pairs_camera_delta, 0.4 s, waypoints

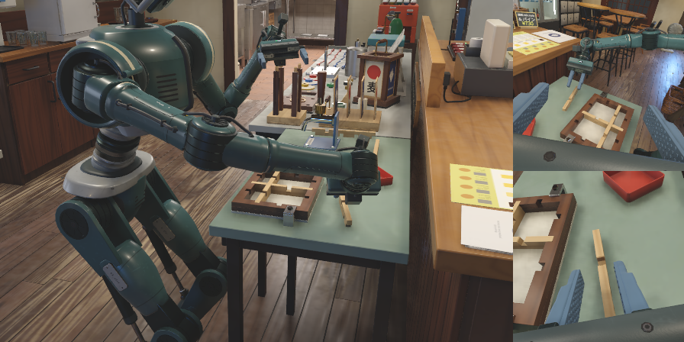R 211 51 1180, 3 27 96, 100 0 -3, 36. L 81 -309 1425, 13 55 -82, -99 11 -7, 110. Base. Camera 552, 0 -93 -37

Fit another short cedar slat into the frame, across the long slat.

R: position x=+2 y=+24 z=+28 rotation rx=+0.0 ry=+0.1 rz=+0.0 | L: position x=+0 y=+0 z=+0
